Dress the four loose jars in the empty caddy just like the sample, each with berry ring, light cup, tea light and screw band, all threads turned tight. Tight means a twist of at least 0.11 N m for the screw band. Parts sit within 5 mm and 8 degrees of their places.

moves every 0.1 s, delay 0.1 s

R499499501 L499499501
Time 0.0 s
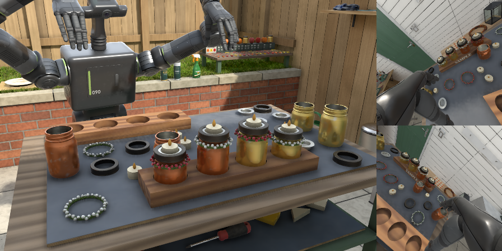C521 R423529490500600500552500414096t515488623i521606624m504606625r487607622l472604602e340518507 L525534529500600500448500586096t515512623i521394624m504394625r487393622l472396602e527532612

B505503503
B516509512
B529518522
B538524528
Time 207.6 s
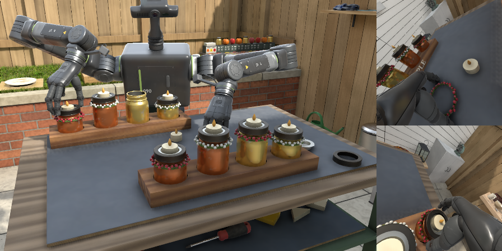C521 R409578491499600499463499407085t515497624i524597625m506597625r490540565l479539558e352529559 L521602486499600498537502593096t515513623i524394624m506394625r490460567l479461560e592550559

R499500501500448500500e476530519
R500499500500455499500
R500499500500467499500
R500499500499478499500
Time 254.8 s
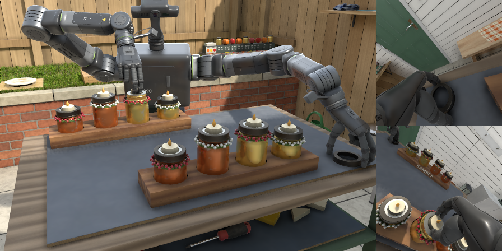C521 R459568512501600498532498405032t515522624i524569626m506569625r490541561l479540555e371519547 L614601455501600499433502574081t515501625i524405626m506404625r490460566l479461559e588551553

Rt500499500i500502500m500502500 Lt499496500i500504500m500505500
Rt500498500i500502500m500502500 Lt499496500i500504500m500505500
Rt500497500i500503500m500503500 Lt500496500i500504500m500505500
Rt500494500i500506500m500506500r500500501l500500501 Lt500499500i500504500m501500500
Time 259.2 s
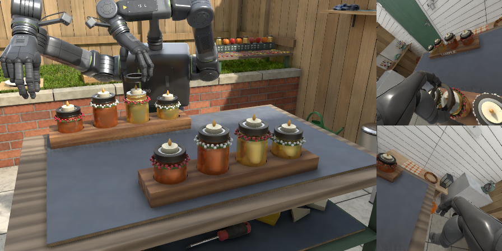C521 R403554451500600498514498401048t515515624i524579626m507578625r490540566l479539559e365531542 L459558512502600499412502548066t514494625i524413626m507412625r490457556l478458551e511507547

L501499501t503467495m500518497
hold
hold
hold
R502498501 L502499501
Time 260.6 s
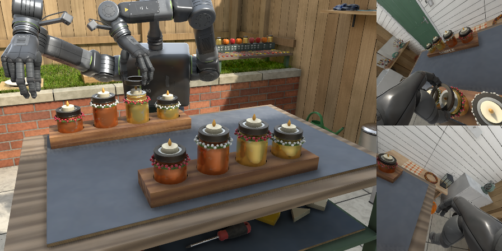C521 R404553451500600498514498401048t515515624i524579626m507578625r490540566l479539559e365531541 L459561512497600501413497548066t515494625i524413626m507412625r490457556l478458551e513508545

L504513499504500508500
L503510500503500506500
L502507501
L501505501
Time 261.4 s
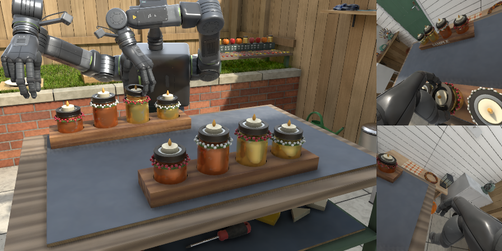C521 R404553451500600498514498401048t515515624i524579626m507578625r490540566l479539559e365531542 L459568512486599508414484548066t515494625i524413626m507412625r490457556l478458551e519512540

L499501502495500493500e487506496
L499501502495500492500
L500500502496500492500
L501500502496500493500
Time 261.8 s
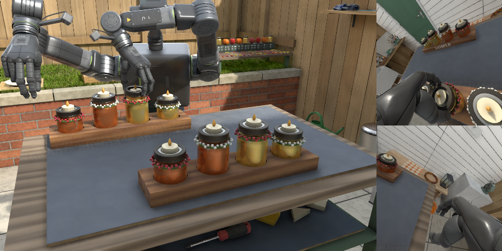C521 R404553451500600498514498401048t515515624i524579626m507578625r490540566l479539559e365531542 L458569512495600503413494548066t515494625i524413626m507412625r490457556l478458551e515513540

hold
hold
hold
L501500501500500500500
L501502501
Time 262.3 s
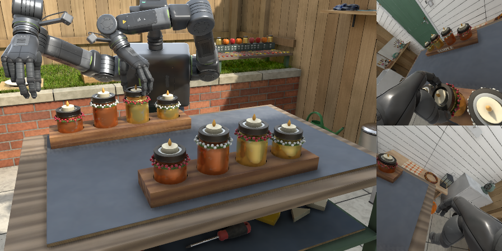C521 R404553451500600498514498401048t515515624i524579626m507578625r490540566l479539559e365531541 L458569512501600499413501549066t515494625i524413626m507412625r490457556l478458551e512513541

L501503501
L501503501500501500500
L501503501500506500500
L500504501500515500500
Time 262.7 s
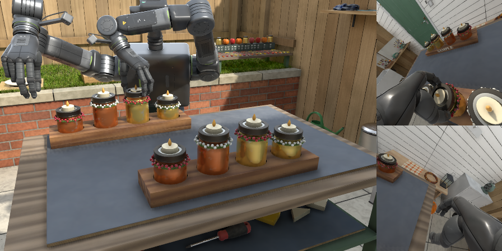C521 R404553451500600498514498401048t515515624i524579626m507578625r490540566l479539559e365531541 L458570512501600499413502549066t515494625i524413626m507412625r490457556l478458551e512513541

L500504501500529500500
L500504502500541500500
L499504502501550500500e540505494
L499504502501555500500e547510493
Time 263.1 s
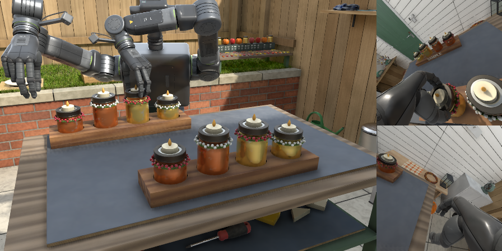C521 R404553451500600498514498401048t515515624i524579626m507578625r490540566l479539559e365531541 L458570512501600498435502576066t515494625i524413626m507412625r490457556l478458551e520513540

L499504503500557500500e551518491
L500504504500558500500e554526489
L500504504500557500500e551533489
L500504503500557500500e547539489
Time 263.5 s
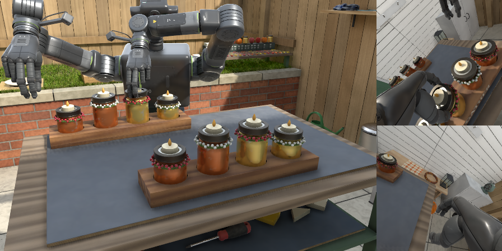C521 R404553451500600498514498401048t515515624i524579626m507578625r490540566l479539559e365532541 L458570513500600499508501600066t514494625i524413626m507412625r490457556l478458551e540519537

L501505503500554500500e538542489
L501504503500550500500t505466495m499518498e527539490
L500504503500537501500
L500504502500524501500
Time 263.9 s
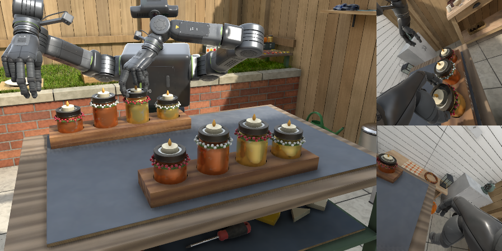C521 R404553451500600498514498401048t515515624i524579626m507578625r490540566l479539559e365531541 L458570513499600499574501567066t514494625i524413626m506412625r490457556l478458551e555533533

L500504503500512500500
hold
hold
hold
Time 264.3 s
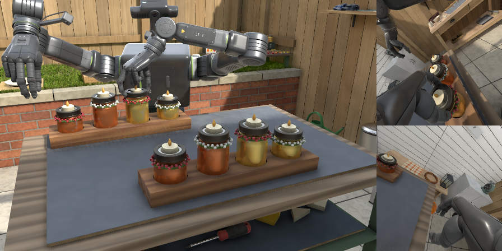C521 R404553451500600498514498401048t515515624i524579626m507578625r490540566l479539559e365532541 L458570513498600499587502550066t516494625i523413626m505412625r490457556l478458551e557539532

L500501501t502474497i499512499m501513498
L501499500t500491500i500504500m500504500
L501499500t500501500i500499500m500499500
L501499500500499500500t500501500
L501499501500494500500t500501500i500498500m500498500
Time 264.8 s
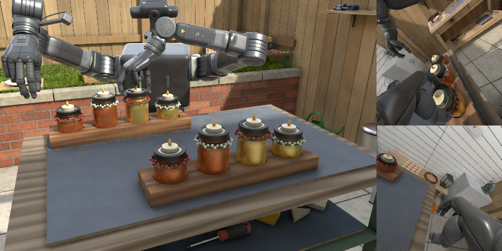C521 R404553451500600498514498401048t515515624i524579626m507578625r490540566l479539559e365532541 L458570513499600499587502549069t516496625i523412625m505412626r490457556l478458551e557539532

L501499501500486500500t500501500i500498500m500498500
L501499501500472500500t500505500i500494500m500494500r500501501l500501501
L500498501500459500500t500507500i500492500m500493500r500500503e484466510
L500499501499450500500t500505500i500494500m501495500r500500504l500501504
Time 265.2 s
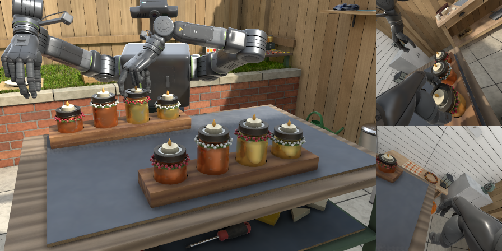C521 R404553451500600498514498401048t515515624i524579626m507578625r490540566l479539559e365532542 L459570513499600500575501566075t516499624i523409626m505408626r490457556l478459551e556534533

L500498501499445500500r500501503l501501503
L500499501500444500500r500503504l501501506e451466509
L500499501500443500500r500502504
L501499500500442500500r500502504l501501504e444477510
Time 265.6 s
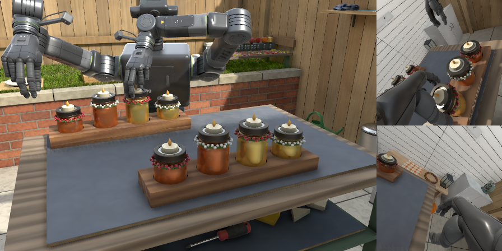C521 R404553451500600498514498401048t515515624i524579626m507578625r490540566l479539559e365531542 L458570513500600499511501599085t515504624i523403626m506403626r490459561l478460555e541519537

L501499501500444500500r500500502l500500502
L501499501500447500500r500500502e452492507
L501500502500453500500l500500501
L501499502500465499500
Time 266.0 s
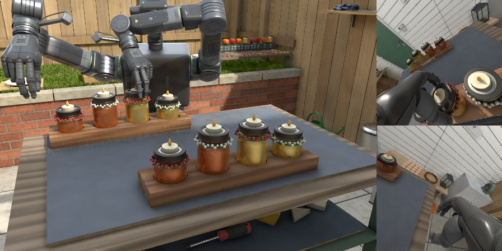C521 R404553451500600498514498401048t515515624i524579626m507578625r490540566l479539559e365531541 L458570513500600499436501577085t515504624i523403626m506403626r490460565l478461559e520512541

L501499501500478500500
L502499501500489500500
hold
hold
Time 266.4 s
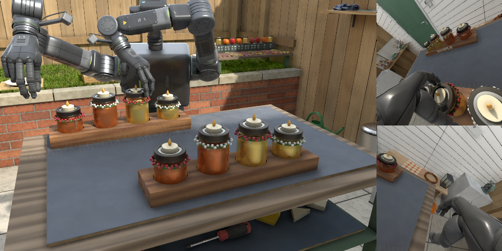C521 R404553451500600498514498401048t515515624i524579626m507578625r490540566l479539559e365531541 L459570513501600499413502549085t515504624i523403626m506403626r490460566l478461560e512512541

hold
Lt500497500i500502500m500502500
Lt500495500i500504500m500504500
Li500504500m500504500
Lt499495500i500504500m500505500
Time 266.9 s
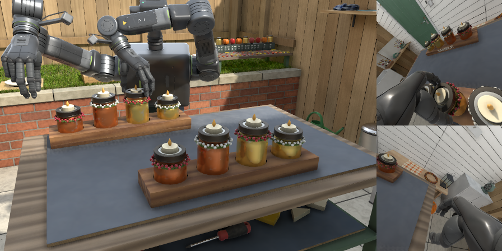C521 R404553451500600498514498401048t515515624i524579626m507578625r490540566l479539559e365531541 L459570513502600499413502549081t516501625i523405626m506405626r490460566l478461560e512513541

L501499501t499495500i500504500m500505500
Li500504500m500505500
Lt500496500i500504500m500499500
Lt500495500i500502500m500502499
Lt501483500i500508501m500509499r500499498l501500498
Lt502471497i499514500m500515498r500500497
Lt502468496i499516500m500517498r500500497l501499497
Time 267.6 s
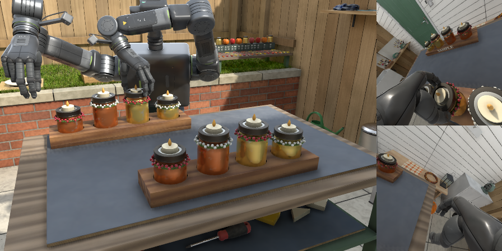C521 R404553451500600498514498401048t515515624i524579626m507578625r490540566l479539559e365531541 L459570513501600499413502549069t515494625i523410625m506410625r490460565l478461559e512513541

L501501501t502468495i499517499m500517497r500500497
L501503501500501500500t502468495i499517499m500518497r500500497l501500497
L501504501500506500500r500500497l500500498
L501505501500514500500r500500497l500500498
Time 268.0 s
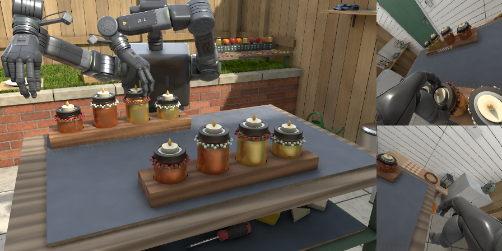C521 R404553451500600498514498401048t515515624i524579626m507578625r490540566l479539559e365531542 L459570513501600499413502550067t515493625i524411625m506411625r490460561l479460555e512513541

L501505501500528500500r500499497l500500498
L501505500501541500500
L501505500501550500500m500517498r500499498l500499498e541505494
L501505500500555500500e548510493
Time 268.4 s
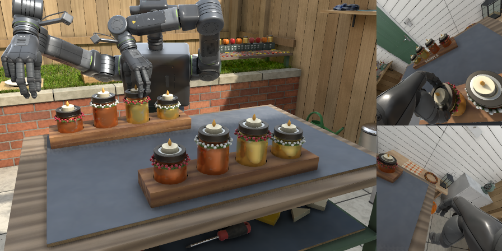C521 R404553451500600498514498401048t515515624i524579626m507578625r490540566l479539559e365531541 L459571513501600499443501582067t514493624i524411625m506411625r490459558l479460553e520513540

L500505501500557500500e553518491
L500505501500558500500r500499499l500499499e554527489
L500505501500558500500e551534489
L500504501500557500500e547540489
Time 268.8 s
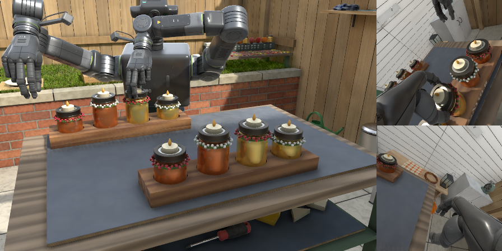C521 R404553451500600498514498401048t515515624i524579626m507578625r490540566l479539559e365532541 L459571512500600498518502598067t514494624i524412625m506412625r490458557l478459552e540519537

L500504501500554500500t505467495r499499499e537542489
L500505501500549500500e527539490
L500504501500536501500
L499504502500523501500
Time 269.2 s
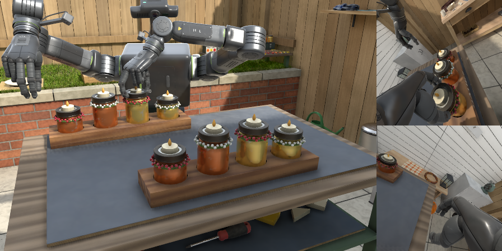C521 R404553451500600498514498401048t515515624i524579626m507578625r490540566l479539559e365531541 L459571512499600499579502562067t515494624i524412625m506412625r490458556l478458551e556533533

L499504502500512500500
hold
hold
hold
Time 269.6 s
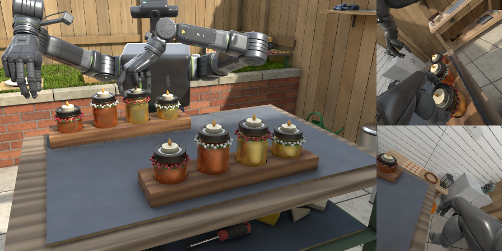C521 R404553451500600498514498401048t515515624i524579626m507578625r490540566l479539559e365531541 L459571512498600499587502549067t515494624i524412625m506412625r490458556l478458551e558538532

L499501502t502474498i499511500m500511499
L499499502t501491500i500504500m500504500
L499499502t500501500i500499500m500499500
L499499502500499500500t500501500m500499500
L499499502500494500500t500501500i500498500m500498500
